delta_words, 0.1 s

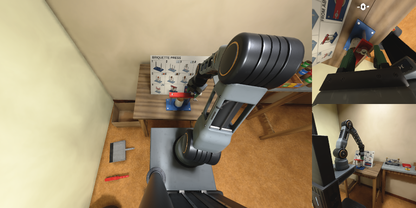R 241 591 401, 1 100 0, 67 0 -74, 50. Base. Head 0 62. Camera 1593, 0 88 47, 100 0 0

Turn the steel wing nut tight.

R away 1 cw 1 close 40 B500500500 E500499
